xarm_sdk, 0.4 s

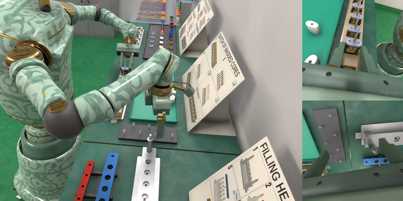R 508 -355 148, 0 0 -100, 0 -100 0, 110. L 403 126 76, -13 -83 -54, -99 16 -1, 34. Base. Camera 411 -941 678, 10 79 -60, 100 -8 5
right.set_servo_cartesian([507.9, -355.0, 148.3, 180.0, 0.0, 0.0])
right.set_gripper_position(850)
left.set_servo_cartesian([403.2, 126.0, 76.3, -179.3, -57.5, -99.5])
left.set_gripper_position(262)
base.move(0.0, 0.0, 0.0)

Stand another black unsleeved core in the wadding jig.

right.set_servo_cartesian([508.0, -355.1, 148.1, 180.0, 0.0, 0.0])
left.set_servo_cartesian([403.5, 126.1, 60.8, -179.3, -57.4, -99.5])
left.set_gripper_position(218)
